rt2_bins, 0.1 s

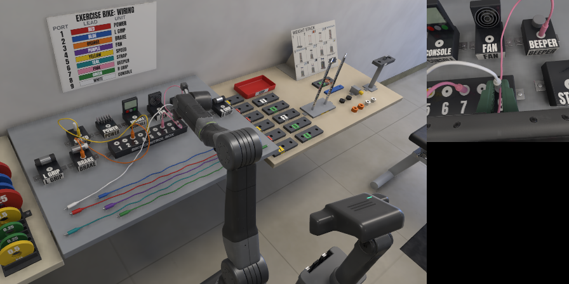R 705 -149 73, 64 -1 -77, -1 -100 1, 11. Base. Camera -215 483 974, 54 -50 -68, -60 -79 12

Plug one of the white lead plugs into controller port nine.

0 128 125 126 128 128 128 255 128 128 128
